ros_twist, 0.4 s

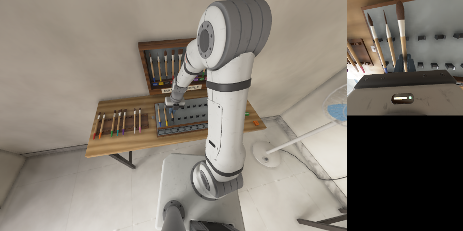R 430 200 41, -5 19 -98, 23 -95 -19, 9. Base. Camera -6 155 655, 55 4 -83, 8 -100 0

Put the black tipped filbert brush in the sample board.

twist: {linear: {x: -0.006, y: -0.002, z: -0.044}, angular: {x: 0.00, y: 0.00, z: 0.00}}
gripper: {position: 0.000}
cmd_vel: {linear: {x: 0.000, y: 0.000}, angular: {z: 0.000}}
